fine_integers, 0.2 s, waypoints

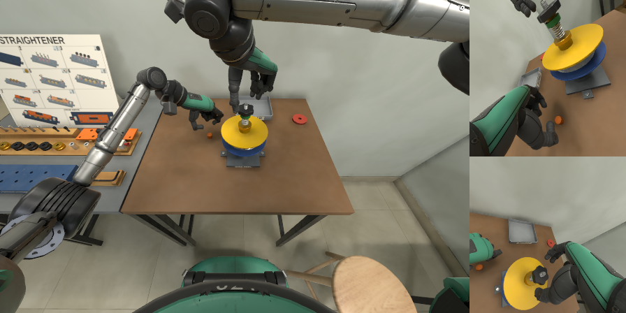R 487 -27 1034, -1 0 -100, 77 -64 0, 62, tips 15 8 124, 24 85 126, 6 86 126, -10 40 66, -22 39 60. L 568 94 871, 2 -6 -100, -39 92 -7, 17, tips 17 -24 107, 17 -70 107, 6 -43 74, -10 -41 66, -22 -39 59. Base. Head 0 45. Camera 142 0 1268, 60 0 -80, 0 -100 0
48675,-2734,103416,-28456,-13278,103,6196,1514,838,12430,2362,8485,12560,612,8584,12580,-971,3984,6586,-2155,3929,5974,56798,9396,87104,-6286,30666,-1009,1736,1727,-2411,10664,1719,-6963,10732,618,-4332,7410,-986,-4072,6592,-2154,-3871,5916,0,0,0,16,7856

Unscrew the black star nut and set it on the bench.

48604,-2730,102777,-28457,-13277,102,5826,1514,1138,12430,2362,8286,12560,612,8284,12580,-1048,3990,6627,-2056,3936,5976,56804,9375,87099,-6283,30665,-1016,1752,1731,-2402,10665,1716,-6969,10727,620,-4338,7342,-989,-4076,6610,-2151,-3863,5982,-3,20,2,14,7845
